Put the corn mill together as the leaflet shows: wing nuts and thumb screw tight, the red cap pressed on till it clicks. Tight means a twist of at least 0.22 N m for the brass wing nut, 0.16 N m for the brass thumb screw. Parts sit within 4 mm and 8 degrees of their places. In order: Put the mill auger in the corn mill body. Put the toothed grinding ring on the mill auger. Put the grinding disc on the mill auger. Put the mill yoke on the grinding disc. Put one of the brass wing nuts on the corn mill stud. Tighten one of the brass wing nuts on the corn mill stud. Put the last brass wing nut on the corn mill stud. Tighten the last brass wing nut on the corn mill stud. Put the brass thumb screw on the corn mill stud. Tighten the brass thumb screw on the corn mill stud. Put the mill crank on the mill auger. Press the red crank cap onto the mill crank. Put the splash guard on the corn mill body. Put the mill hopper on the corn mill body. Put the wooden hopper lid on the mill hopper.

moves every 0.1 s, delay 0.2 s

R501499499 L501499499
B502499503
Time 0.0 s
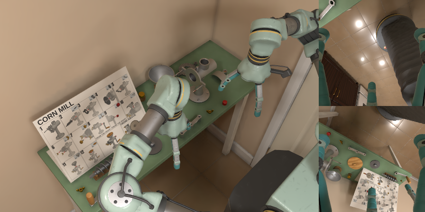C552 R573703418500600500428500431142t500418647i571541647m429541647e626670456 L511721383500600500573500569142t500582647i571459647m429459647e482678322

B509498510
B518497520
B527495531
B534494540
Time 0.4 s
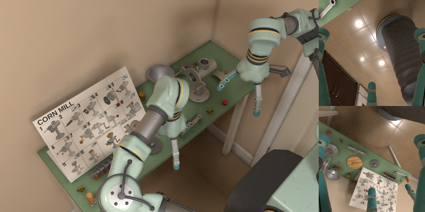C552 R570703419500600500430500429142t500418647i571541647m429541647e620670460 L509720382499600500571500571142t500582647i571459647m429459647e480678321

B541493548
B547492554
B551492558
B553492561
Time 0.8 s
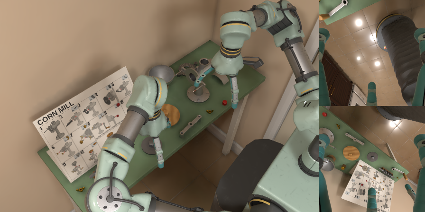C552 R548704427500600500440500420142t500418647i571541647m429541647e594670473 L492721383500600500561500579142t500582647i571459647m429459647e473678318

B553492561
B552492560
B549492556
B544493551
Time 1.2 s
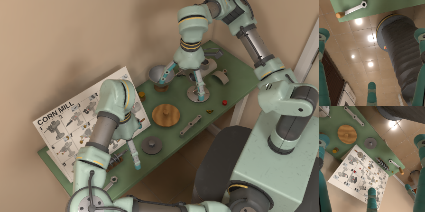C552 R519704432500600500454500411142t500418647i571541647m429541647e556670485 L472721379500600500546500589142t500582647i571459647m429459647e464678311

B537494544
B530495535
B522495526
B513497515
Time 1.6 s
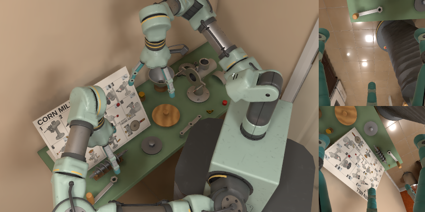C552 R497704433501600500466500406142t500418647i571541647m429541647e527670490 L457721374500600500534500594142t500582647i571459647m429459647e458678305

hold
hold
hold
hold
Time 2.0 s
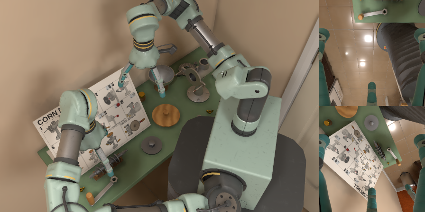C552 R493703432500600500469500405142t500418647i571541647m429541647e521670491 L455721372500600500532500595142t500582647i571459647m429459647e457678304

hold
R497503500500495500500t500502500i498499500m502499500
R497505498500491500500t500511500i491495500m509495500 L500499500
R497507497500487500500t500512500i490494500m510494500
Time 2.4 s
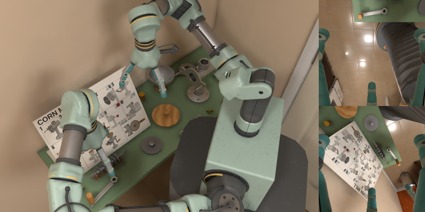C552 R493704432500600500470500405142t500419647i570540647m430540647e521670491 L455721372500600500532500595142t500582647i571459647m429459647e457678304

R497508496500485500500t500510499i491495499m509495499
R494512495500479500500t500507499i491495499m509495499
R490517494500472500500t500505500i490494500m510494500
R487521493500466500500t500505500i489494500m511494500 L501499500
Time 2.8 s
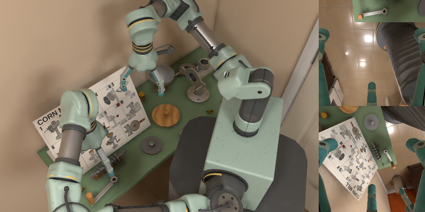C552 R491707431500600500488500401117t500433646i557533647m443533647e520671490 L455721372500600500532500595142t500582647i571459647m429459647e457678304

R486523493500463501500t500506500i489494500m511494500
R487523492500462501500t500508500i490494500m510494500
R487524492500462501500t500508500i490494500m510494500
R487523492500462500500t500509500i496497500m504497500
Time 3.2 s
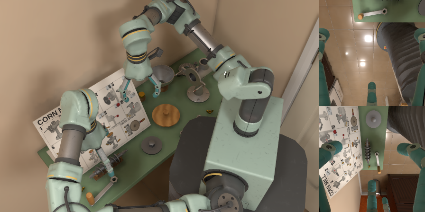C552 R486715429500600500532500405092t500441646i544526646m456526646e516675489 L455721372500600500532500595142t500582647i571459647m429459647e457678304

R486523492500462500500t500509500i496498500m504498500
R486523492500462500500t500509500
R486523492500461501500t500502500i495497500m505497500
R486524493500461501500t500512498i482490496m517490496
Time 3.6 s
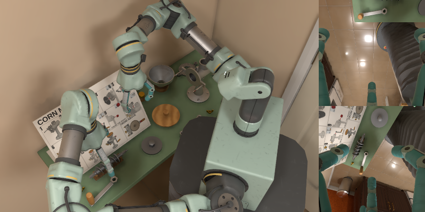C552 R480724426501600500571500430075t500452646i538522647m462522647e512678486 L455721372500600500532500595142t500582647i571459647m429459647e457678304

R487524493500462500500t500502500i497498500m503498500
R487523492500462500500t500502501i505503501m495503501
R487523492500462500500t500498501
R486523493500462501500
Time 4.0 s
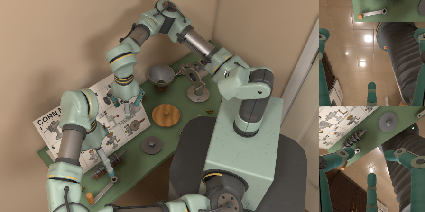C552 R475733423501600501596500471063t500457646i532519646m468519646e509681484 L455721372500600500532500595142t500582647i571459647m429459647e457678304

R486523493500462501500i502501500
R486523493500461500500
R486524492500461500500
R487524492500461500500
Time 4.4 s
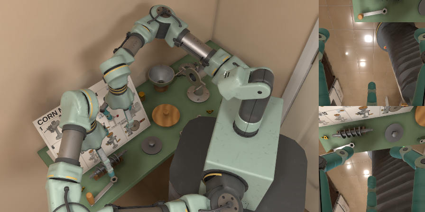C552 R470742421500600501598500518070t500457647i537522647m463522647e505684481 L455721372500600500532500595142t500582647i571459647m429459647e457678304

R486523493499462501500
R487523493499462501500
R486523493500462500500
R487523493500462500500
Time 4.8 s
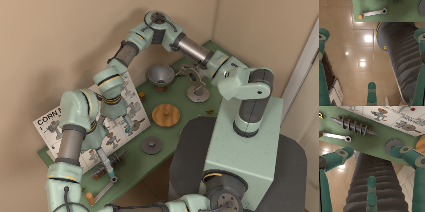C552 R464750418500600500579500561070t500457647i537522647m463522647e502687477 L455721372500600500532500595142t500582647i571459647m429459647e457678304

R486523492500462500500
R486523493500462501500
R487524492500461501500
R487523493500461501500
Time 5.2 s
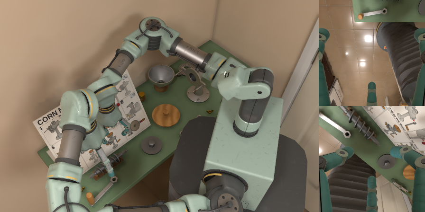C552 R459759415500600501543499590070t500457647i537522647m463522647e498691473 L455721372500600500532500595142t500582647i571459647m429459647e457678304

R487523493500461500500
R486523493500462500500
R486523493500462500500
R486523493500462501500
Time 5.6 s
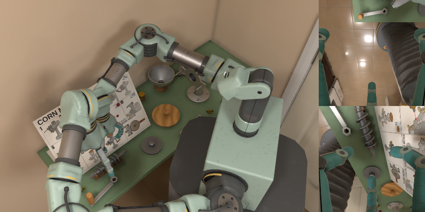C552 R453768413500600501496499600070t500457647i537522647m463522647e495694468 L455721372500600500532500595142t500582647i571459647m429459647e457678304

R487524493500462500500
R488525494500462500500
R490525495500465500500
R493527496499476501500
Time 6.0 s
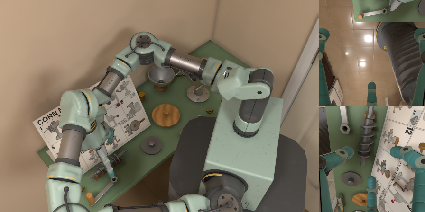C552 R448777410500600501451499587070t500457647i537522647m463522647e491699462 L455721372500600500532500595142t500582647i571459647m429459647e457678304

R496526498
R499518499
hold
hold
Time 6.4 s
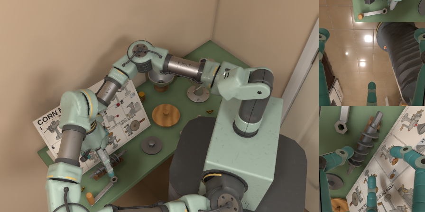C552 R446786409500600500434500575070t500457647i537522647m463522647e490705460 L455721372500600500532500595142t500582647i571459647m429459647e457678304

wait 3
R502498501
hold
hold
R502498501
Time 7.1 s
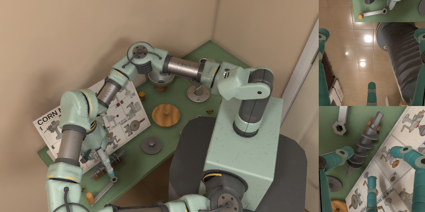C552 R446787409500600500434500575070t500457647i537522647m463522647e490705460 L455721372500600500532500595142t500582647i571459647m429459647e457678304

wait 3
R503506496500499499500e498511496
R505513493
R506520491500499499500
R505521493
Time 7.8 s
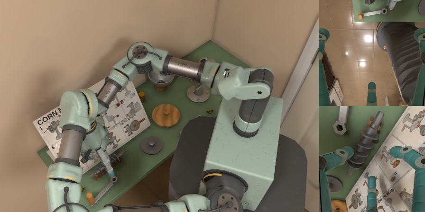C552 R446789408500600500434500575070t500457647i537522647m463522647e490707459 L455721372500600500532500595142t500582647i571459647m429459647e457678304

R503521496500499500500
R502520498
R502518500
R502516501
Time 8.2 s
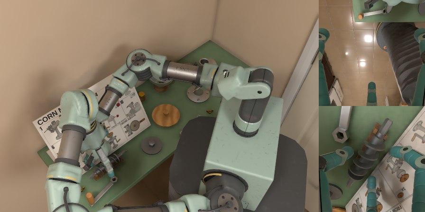C552 R447797406501600500433501574070t500457647i537522647m463522647e489713457 L455721372500600500532500595142t500582647i571459647m429459647e457678304

R502510501
hold
hold
hold
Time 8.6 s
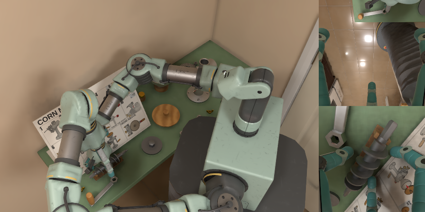C552 R447801406501600500433501574070t500457647i537522647m463522647e489716456 L455721372500600500532500595142t500582647i571459647m429459647e457678304

Rt500504500i496498500m504498500
Rt500505500i495497500m505497500
Rt500505500
Rt500505500i495497500m505497500
Rt500505500i499500500m505497500
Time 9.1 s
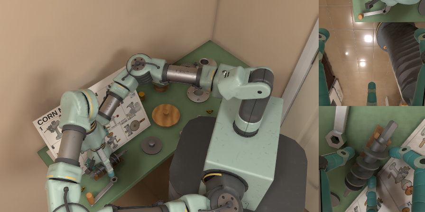C552 R447801406501600500433501574063t500461647i534520647m466520647e489716456 L455721372500600500532500595142t500582647i571459647m429459647e457678304

Rt500505500m505497500
Rt500505500m505497500
Rt500500499m505497500
Rt500499500m505497500
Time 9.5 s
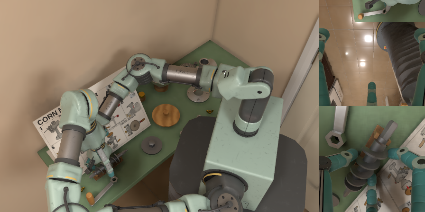C552 R447801406501600500433501574054t500466647i533520647m472516647e489716456 L455721372500600500532500595142t500582647i571459647m429459647e457678304

Rm505497500
Rm505497500
Rt500501500i499498500m501499500
Rt500511497i487491496m512493494
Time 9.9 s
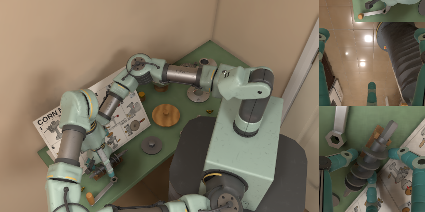C552 R447801406501600500433501574051t500465647i533520647m477513647e489716456 L455721372500600500532500595142t500582647i571459647m429459647e457678304

R501499500t500521492i475485489m524486486
Rt500528488i469481484m531482479
R500498500500500500500t500527488i483488491
Ri489491495m528481480
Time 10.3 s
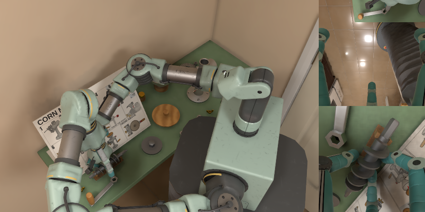C552 R448802406501600500433501574035t500468646i518512642m481512645e489716456 L455721372500600500532500595142t500582647i571459647m429459647e457678304

hold
Rm527480481
hold
R500495501m526479480
R500487501
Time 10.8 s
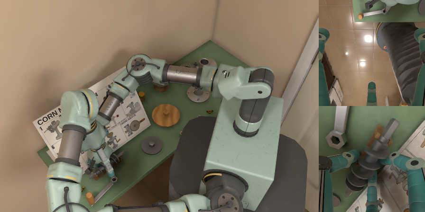C552 R448802406501600500434501575034t500468646i518512642m481512645e489716456 L455721372500600500532500595142t500582647i571459647m429459647e457678304

R500477501i490491495m525478480
R501469501
R503467502t499527488m525476480
R507465506500498500500
R511463512500497500500t499526488i490492495m524476480
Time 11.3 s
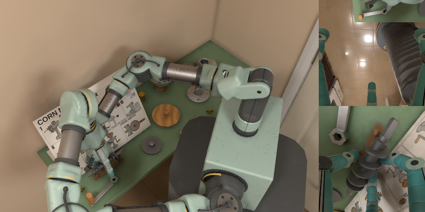C552 R447795406501600500433501574034t500468646i519512643m482512645e489710458 L454721372500600500532500595142t500582647i571459647m429459647e457678304

R517460521500495500500t499526489i491492496m523476481
R523458527500494500500
R525459530500493500500
R524462528500493500500t499526488i492493496m522476480
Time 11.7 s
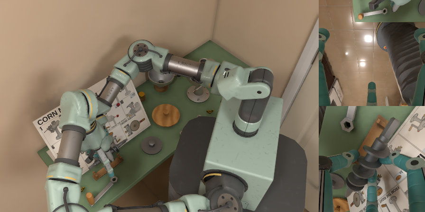C552 R451783411501600500430500572034t500468646i519512643m482511645e493700466 L455721372500600500532500595142t500582647i571459647m429459647e457678304

R519471522500495500500
R514479515500496500500t499526488i493493497m522475480
R508488507
Rt499526488i494493497
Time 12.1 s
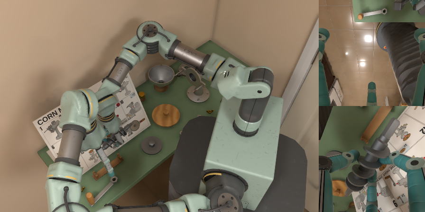C552 R459771420500600500425500566034t500468646i519512643m482511645e499692476 L455721372500600500532500595142t500582647i571459647m429459647e457678304

R501496501t499526488i495493498m522475480
hold
Rt499526488i496493498
B500499499
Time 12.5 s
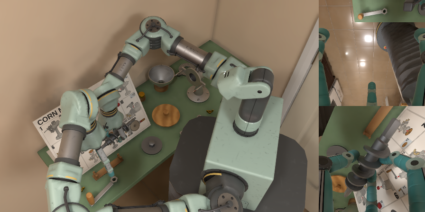C552 R460769421500600500424500565034t500468646i519512643m482510645e500691477 L455721372500600500532500595142t500582647i571459647m429459647e457678304

R501497500500500499500t499526488i497494498m522475480 B497494490
B493484473
R503497502 B488473455
B484465442
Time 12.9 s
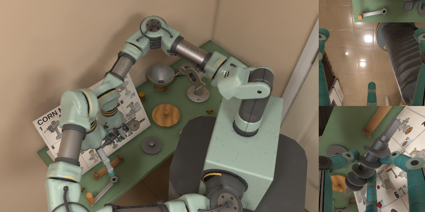C552 R461769424501600500425500566034t500468646i519512643m482510645e505691481 L455721374500600501534499594142t500582647i571459647m429459647e457678310

Rt499526488i497493499 B481461436
R504497502 B482462438
B485468447
R498497493501500500500 B490478463
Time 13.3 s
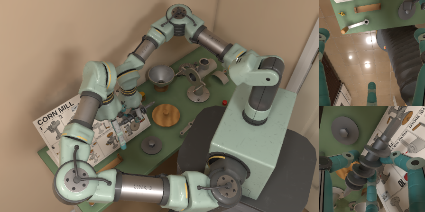C552 R483769454500600499437501578035t500468646i520513644m482510645e537691502 L470721406500600500549501587142t500582647i571459647m429459647e460678342

B495490482
hold
Rt499526488i498492498
hold
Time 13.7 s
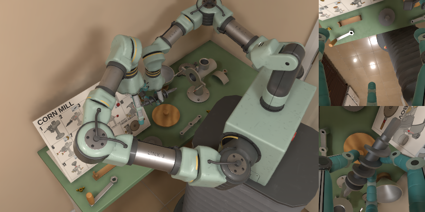C552 R497769467500600499444500583035t500468646i520512644m482510645e549691507 L479720421499600500556501583142t500582647i571459647m429459647e462678353

hold
hold
hold
hold
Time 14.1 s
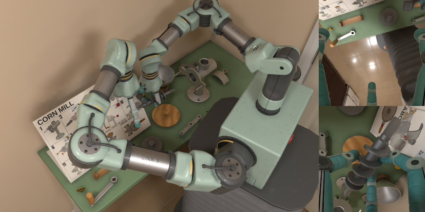C552 R496769466500600500444500583034t500468646i520512644m483510645e550691508 L477721419500600500556500583142t500582647i571459647m429459647e462678354

hold
hold
hold
hold
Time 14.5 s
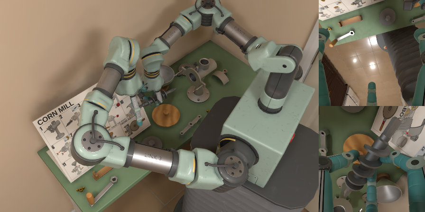C552 R496769466500600500444500583034t500468646i520512644m483510645e550691508 L478721420500600500556500583142t500582647i571459647m429459647e462678353

R514497507500498500500
R525497513500495500500
R537497521500493500500
R541497522500492500500t499527488i498492499
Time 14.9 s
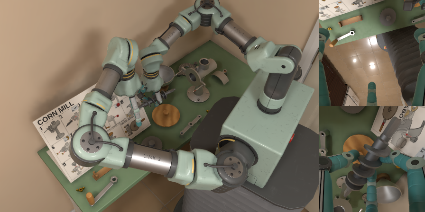C552 R498769467500600500443500582034t500468646i520512644m483510645e553691510 L478721420500600500556500583142t500582647i571459647m429459647e462678353

R537498520500493500500
R528498514500494500500
R515498508
R507497502
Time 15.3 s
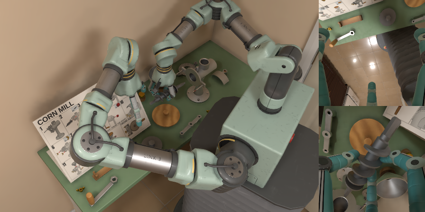C552 R511769474500600500436500577035t500468646i521512644m483510645e564690518 L478721420500600500556500583142t500582647i571459647m429459647e462678353

hold
hold
R501497499
R502497500500500499500 L502499500500499500500t500496500i496502500m504502500
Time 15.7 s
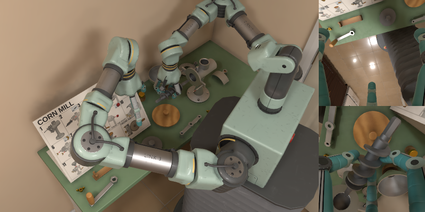C552 R514769476500600500434500575035t500468646i521512644m483510645e566689519 L478721420500600500556500583142t500582647i571459647m429459647e462678353

R504498503498499497500 L503501501501496498500t500488500i489506500m511506500
R508498506496499496500 L504504504503492496500t500488500i490506500m510506500
R511498509495499496500 L504507506504487494500t500491500i491506500m509506500
R512498510496500497500 L505509508505483493500t500494500i491506500m509506500
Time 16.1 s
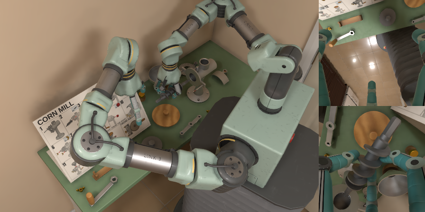C552 R514769476501600498434502575035t500468646i521512644m483510645e566690519 L478721420501600501554499584130t500573647i563463647m437463647e462679354

R513498510 L507511510506478490500t500495500i490505500m510505500
R514498510 L510514513507474487500t500495500i490505500m510505500
R514497510t499527488i499492499m521476481 L511517514507470484500t500493500i490505500m510505500
R513497510 L511519515506468482500t500492500i490506500m510506500
